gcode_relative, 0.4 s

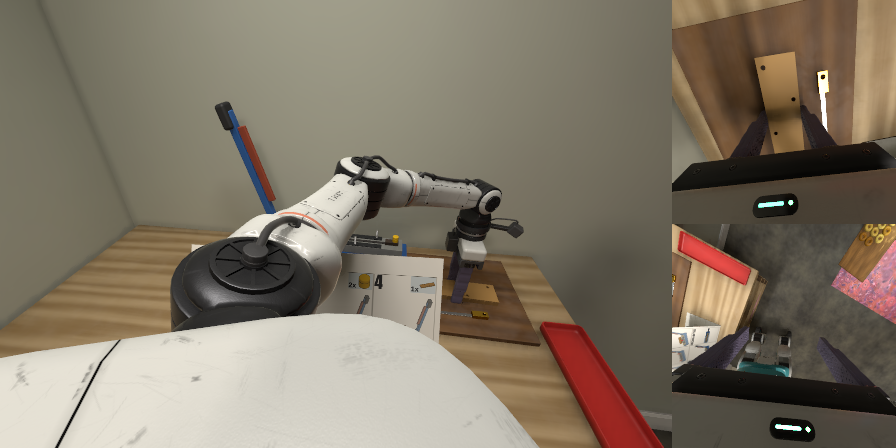R 435 -72 460, 0 0 -100, 0 -100 0, 128. L 482 580 26, 0 0 -100, -36 -93 0, 59. Base. Head 80 32. Camera 86 88 566, 15 83 -53, 98 -18 0

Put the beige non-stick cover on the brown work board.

T2 G91 G1 X-0.7 Y-0.4 Z-0.7 A0.0 B0.0 C0.0 S75.9
